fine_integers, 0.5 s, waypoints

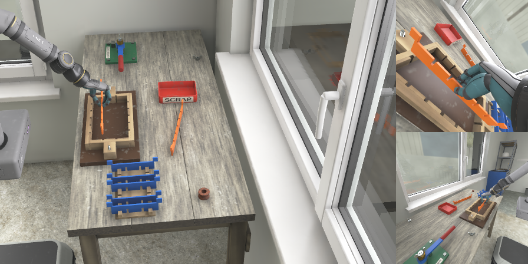R 427 213 94, 5 -2 -100, 100 3 5, 1, tips 12 32 104, 20 45 104, 5 45 105. Base. Camera 554 -1391 1151, 11 79 -60, 99 -13 1
42684,21331,9447,21584,22150,281,51,1212,3166,10353,2024,4482,10449,465,4472,10454,0,0,0

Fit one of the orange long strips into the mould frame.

42704,21347,8714,21587,22169,279,0,1267,4256,9959,1909,4053,10263,443,3944,10175,0,0,1
